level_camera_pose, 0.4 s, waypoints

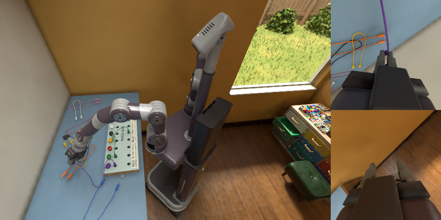R 316 783 1180, 12 84 54, 90 13 -41, 60. L -493 891 448, -49 84 -24, -44 -47 -76, 11. Base. Camera 1043, 3 70 71, 100 -5 0
R579696545512584554590513459060 L377723362451584476456453424011 B500500500

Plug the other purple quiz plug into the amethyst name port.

R579696545512584553590513459060 L401720378465587467423453458000
